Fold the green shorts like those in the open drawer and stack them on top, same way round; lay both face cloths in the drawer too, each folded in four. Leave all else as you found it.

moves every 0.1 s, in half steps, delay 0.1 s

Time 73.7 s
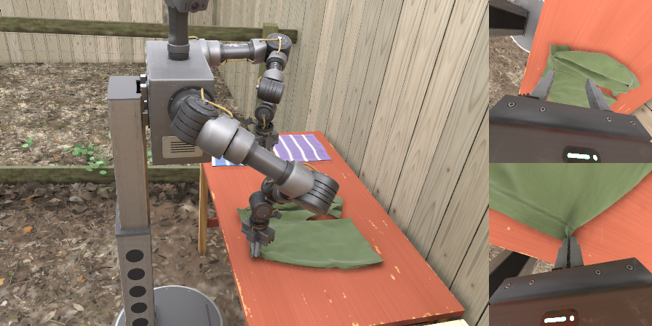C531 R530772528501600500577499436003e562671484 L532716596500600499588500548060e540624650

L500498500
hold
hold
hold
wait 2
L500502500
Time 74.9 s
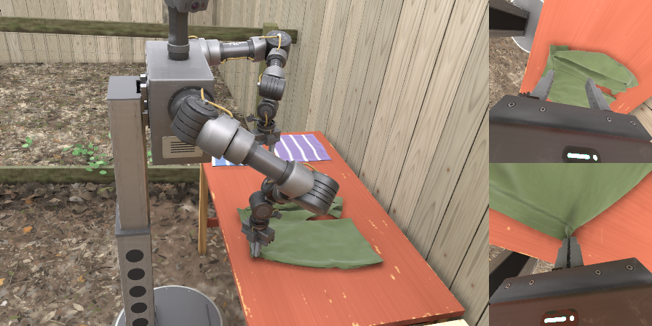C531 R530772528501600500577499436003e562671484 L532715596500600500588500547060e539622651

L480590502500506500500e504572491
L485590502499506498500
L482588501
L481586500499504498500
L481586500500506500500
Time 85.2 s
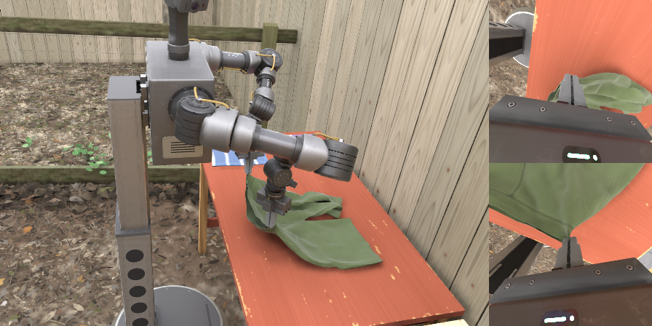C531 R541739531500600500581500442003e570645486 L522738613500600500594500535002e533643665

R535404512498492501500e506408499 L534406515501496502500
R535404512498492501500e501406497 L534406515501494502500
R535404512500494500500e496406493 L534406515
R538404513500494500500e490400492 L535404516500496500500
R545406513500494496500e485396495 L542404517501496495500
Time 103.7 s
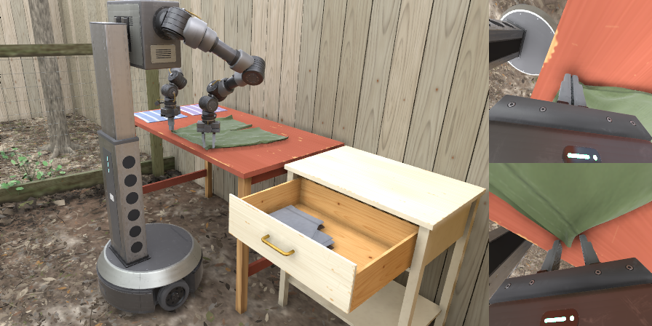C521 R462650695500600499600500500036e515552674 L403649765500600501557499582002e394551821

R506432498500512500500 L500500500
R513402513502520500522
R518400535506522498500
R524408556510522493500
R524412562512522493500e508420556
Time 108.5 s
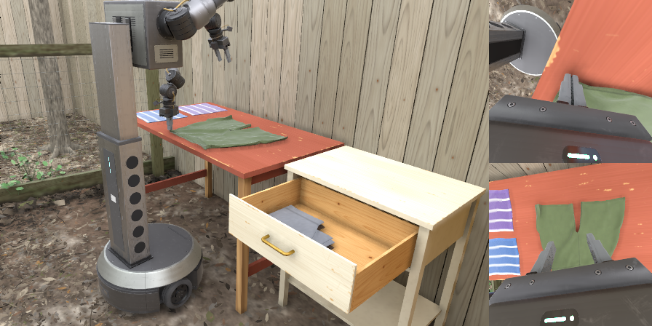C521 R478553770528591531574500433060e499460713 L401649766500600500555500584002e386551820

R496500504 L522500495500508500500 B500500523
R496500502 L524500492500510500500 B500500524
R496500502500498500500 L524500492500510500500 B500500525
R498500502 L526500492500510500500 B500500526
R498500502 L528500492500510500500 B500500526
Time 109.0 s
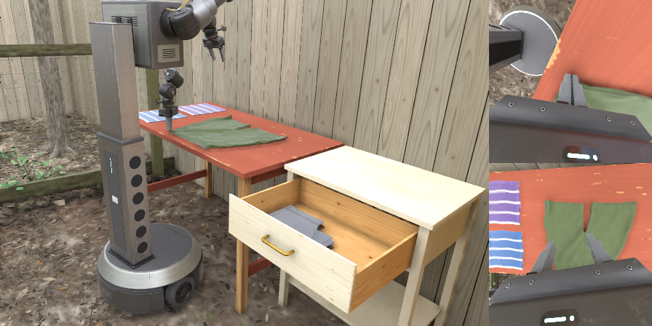C521 R470553778525591533580500440060e495460723 L400649766500600500554500584002e380550817

L528500492500510500500 B500500526
L528500492500510500500 B500500526
L530500492500510500500 B500500526
L530498492500510502500 B500500525
L528498492500512502500 B500500525
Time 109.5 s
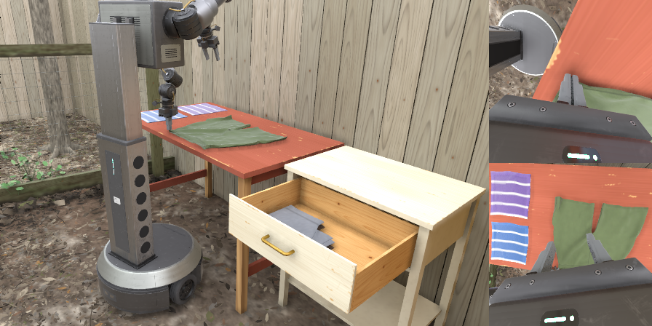C521 R461553786522591536586500448060e491460734 L400649766500600501554500584002e374550814

L528500494500510500500 B500500524
R502500498 L528500492500510500500 B500500523
R502498498 L528500492500510500500e527494490 B500500522
R504498498500502500500 L528500492500510500500e529492490 B500500522
R504500498 L526500494500510500500 B500500521
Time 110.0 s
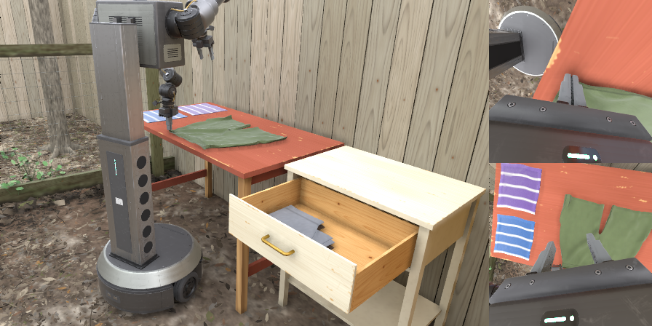C521 R452553792519591537590500455060e487460743 L400649766500600501554500584002e370550811

R504500496 L524500494500508500500 B500500519
R504500496 L522500495500508500500 B500500517
R506500496 L522500495500508500500 B500500516
R506500496500502500500 L522500493500508500500 B500500514
R506500496 L520500495500506500500 B500500513
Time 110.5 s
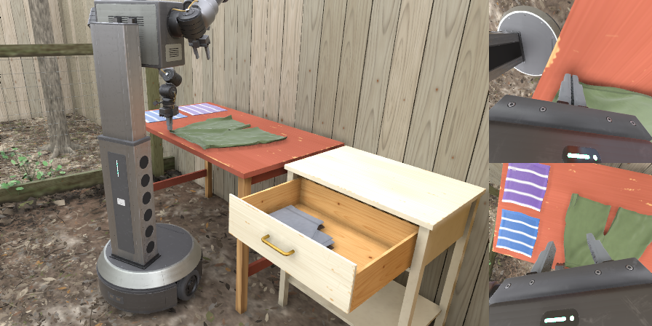C521 R447553796517591538592500461060e484460749 L401649766500600501555500584002e368549807

R506500496500502500500 L518500495500506500500 B500500511
R506500498500502500500 L514498495498506500500 B500500509
R508500497 L512498495498506500500 B500500506
R508498495500502500500 L512500497500504500500 B500500505
R508500493 L510500497
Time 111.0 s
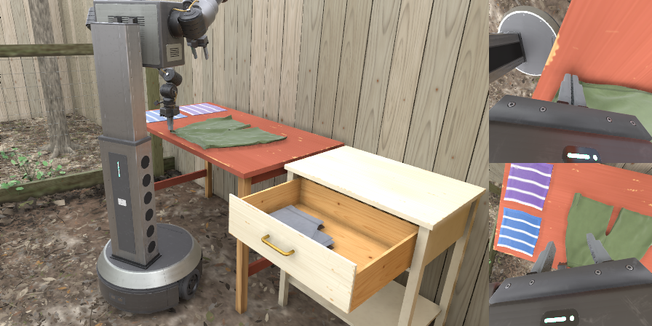C521 R445553797516591538592500462060e483460753 L402649766500600500557500582002e367549805

R508500495500502500500 L508500497500502500500
R508500495
R506500496500502500500 L504500500500502500500
hold
hold
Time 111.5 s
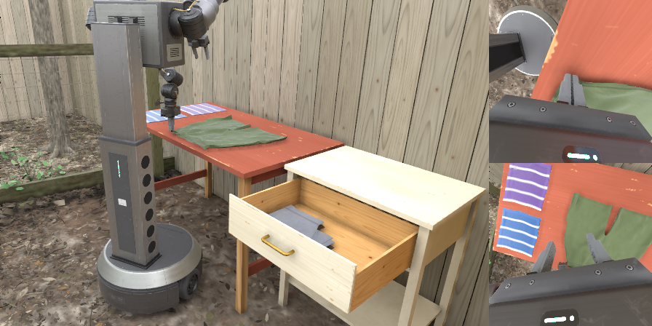C521 R446553796516591538592500461060e484460752 L404649765500600501557500582002e368549805

R500498500
hold
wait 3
R500504500 L500498500
R500510500e500510500 Le502502504
R500516500e500518500 Le502506506
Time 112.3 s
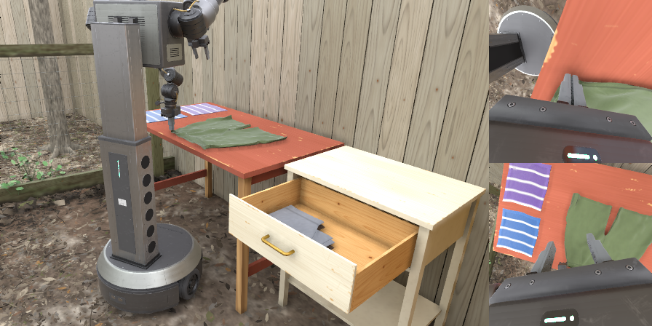C521 R446553796516591538592500461060e484460752 L404649766500600501558500582002e368549804

R500522500e500524498 Le503510508
R500526500e500526498 Le505510508
R500534498e500534500 Le505512510
R500536500e500538500 L500498500e507512510
R500542500e500542500 Le507514512
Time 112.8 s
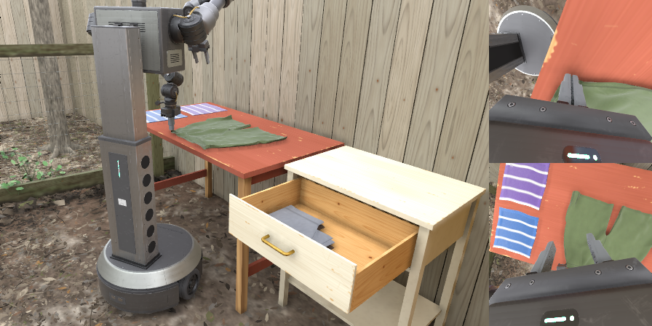C521 R446560796516591538592500461060e484466752 L404649765500600501558500582002e368551806

R500544500e500544500 Le507514512
R500546500e500546500 Le507514510
R500546500e500546500 Le509512509
R500546500e500546500 Le509512509
R500544498e500546500 Le509512509
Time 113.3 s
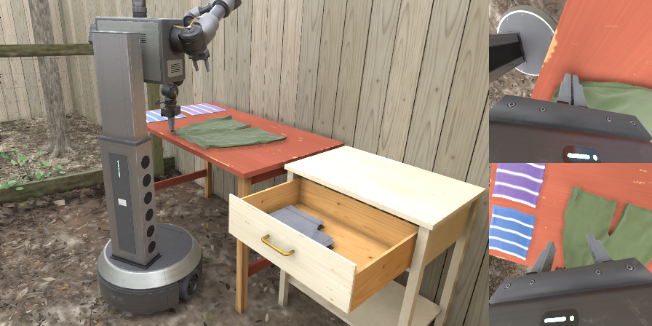C521 R446571796516591538592500461060e484477752 L404648766500600501558499582002e370554809

R500542498e500544500 Le509512507
R500540500e500542498 Le507512508
R500538500e500538500 Le506510506
R500532500e500532500 L500502500e504508506
R500526500e500526500 Le504506504
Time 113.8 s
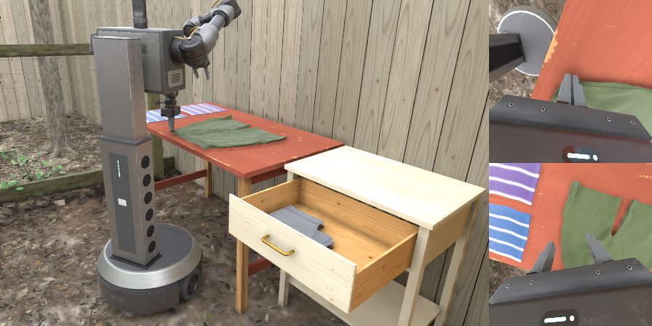C521 R446581796516591538592500461060e484487752 L404648766500600501558500582002e372557811

R500522500e500522500 L500502498
R500514500e500516500
R500508500
L500502500
hold
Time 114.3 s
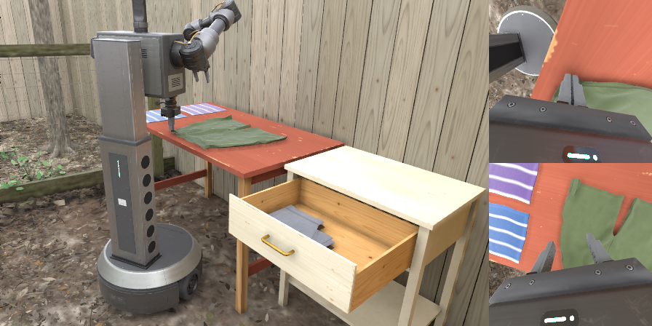C521 R446585796516591538592500461060e484492752 L404648765500600501558500582002e372558811

hold
hold
R516526527506504498504
R534554556510510493500
R545572573512512493500
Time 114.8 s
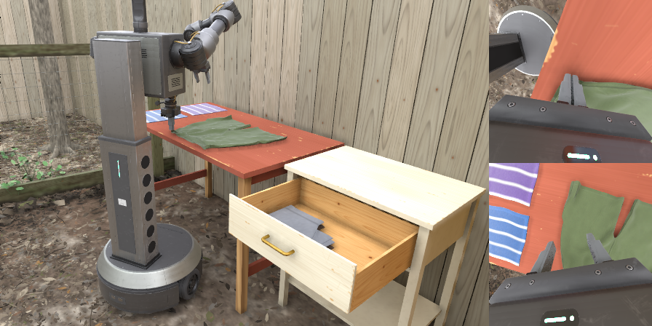C521 R448588799518590540591500459060e484493753 L404649765500600501558499582002e372558811

R548572579513512491500
R547570577513512491500e490566531
R545570573513512491500e486566529
R545570573514512493500e486568527
R547570573516512493500
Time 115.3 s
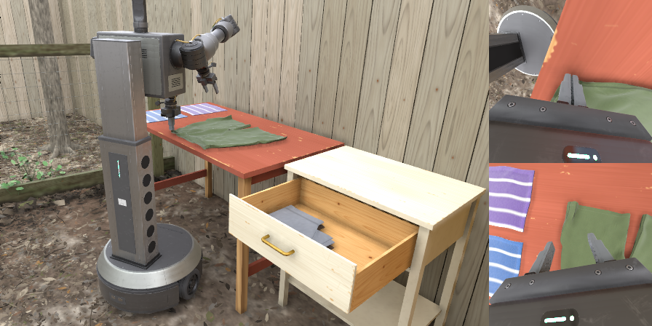C521 R459605818529584546586498450064e482510761 L404649765500600501558500582002e372558811

R547570575516512493500
R547570575513512491500e487586519
R545568575513512491500e487594515
R545570573513512491500e481598515
R545570573516512493500e481598509
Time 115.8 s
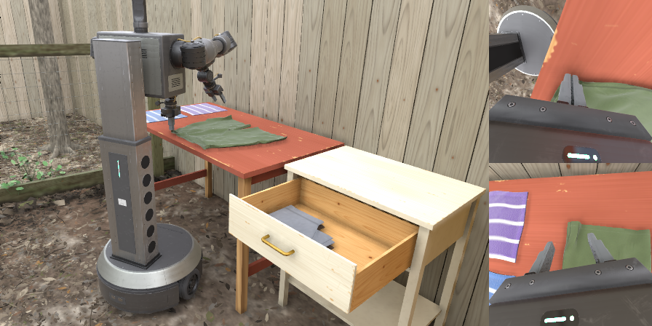C521 R470622836539577551581499441064e479529766 L404649766500600501558500582002e372558811

R543566569514510493500e472594506
R529542546510508495500
hold
hold
R500498498
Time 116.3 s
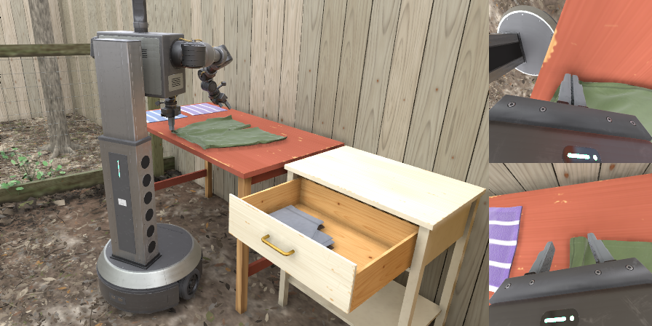C521 R477633847545571554576500435064e473547768 L404649766500600501558500582002e372558811

hold
hold
hold
R500502500
hold
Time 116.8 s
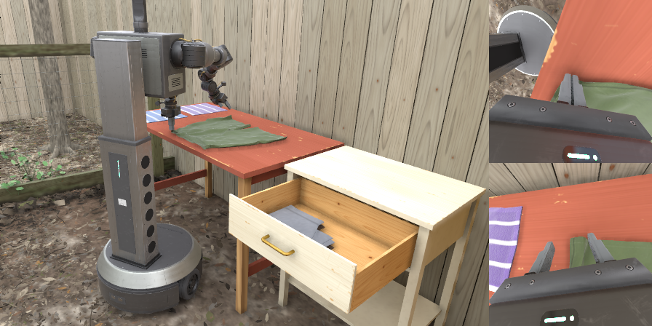C521 R477633847545571554576500436064e474547768 L404649766500600501558500582002e372558811

R502500500
hold
hold
hold
R502516502500502500500
R506534504500504500500e494542496
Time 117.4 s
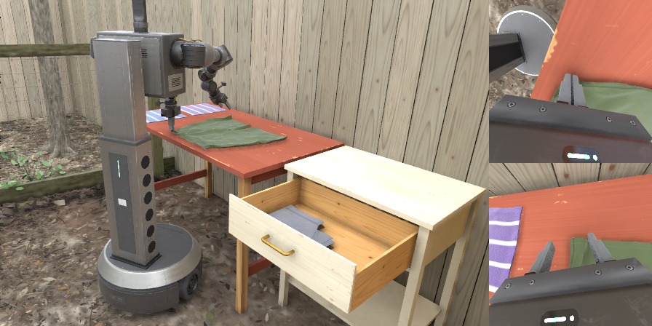C521 R478633847545571554576500436064e474547768 L404649766500600501558500582002e372558811

R508546503500506498500
R510546505500506498500
R506544506502506500500
R506544504502506500500
R508544503500506500500e477552492
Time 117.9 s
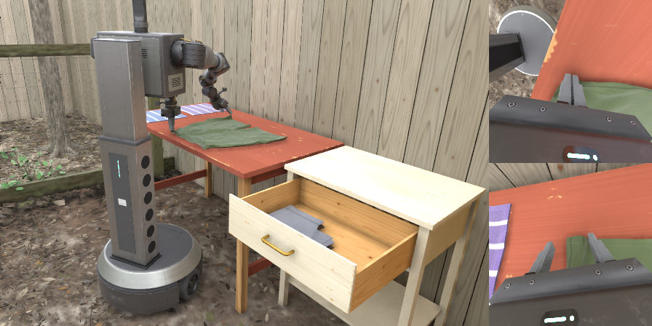C521 R480643849548571552573500432064e470557767 L404649766500600501558500582002e372558811

R508542503500506500500
R506528502
hold
hold
hold
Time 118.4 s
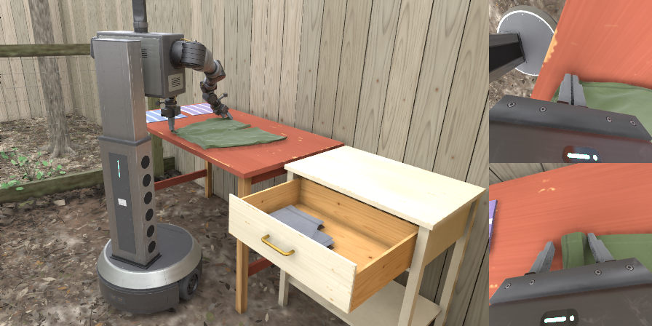C521 R481651849550570550571500429064e465566766 L404649766500600501558500582002e372558811

hold
R502502502500500500482
R502502502500500500465
hold
R500504500
hold
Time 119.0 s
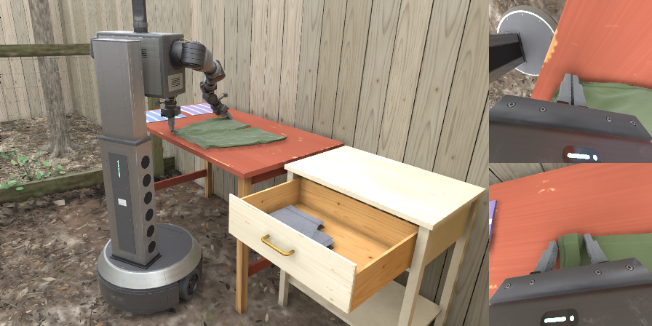C521 R481651849550570550571500429044e465566766 L404649765500600501558500582002e372558811

hold
hold
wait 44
R498504500500500502490
R498504500500500502490
R498504500498500502490
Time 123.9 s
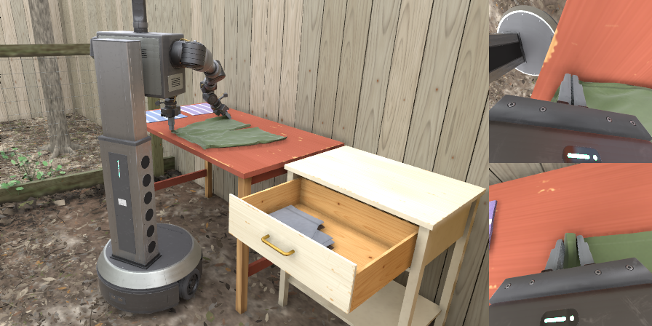C521 R481651849551570550571500429020e465567766 L404649765500600501558500582002e372558811

R500504502498500502490
R498504502500500500492
R498504500500498500495
hold
hold
